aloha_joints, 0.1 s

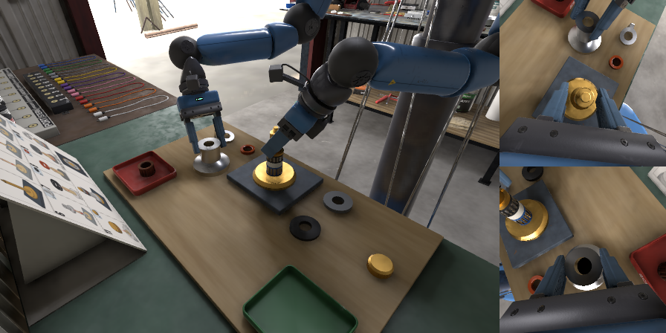R joints 18 19 72 35 -90 92, 571 -241 75, 19 54 -82, 94 -34 0, 55. L joints -26 11 91 24 -76 136, 504 -92 116, 20 -54 -82, -94 -34 0, 47. Torso joints 806. Base. Camera 886 257 441, -53 -60 -60, -73 68 -3
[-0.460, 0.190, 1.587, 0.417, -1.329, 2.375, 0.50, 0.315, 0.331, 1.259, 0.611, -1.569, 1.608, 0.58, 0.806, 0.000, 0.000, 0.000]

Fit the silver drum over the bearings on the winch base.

[-0.460, 0.190, 1.588, 0.416, -1.328, 2.375, 0.52, 0.315, 0.331, 1.258, 0.611, -1.568, 1.607, 0.48, 0.806, 0.000, 0.000, 0.000]
